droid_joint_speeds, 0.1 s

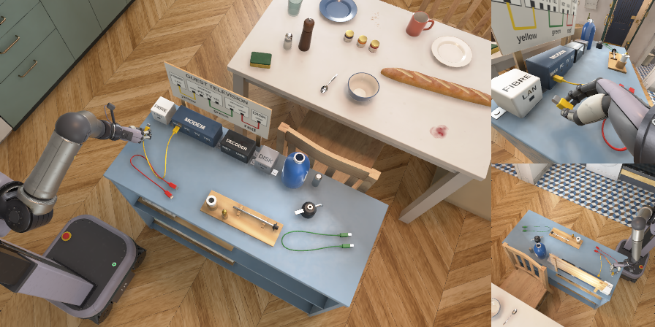R joints 126 9 21 111 68 64 24, 539 -178 61, 64 0 -77, 1 -100 0, 11, tips 12 28 104, 21 51 105, 5 52 105, -8 36 47. Torso joints 725. Base. Camera 63 -854 1352, 38 19 -91, 47 -88 1

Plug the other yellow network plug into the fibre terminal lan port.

[0.00, 0.00, 0.00, 0.00, 0.00, 0.00, 0.00, 1.00, 0.000, 0.000, 0.000, 0.000, 0.000, 0.000, 0.000, 0.000, 0.000, 0.000, 0.000, 0.000, 0.000, 0.000, 0.000, 0.00]
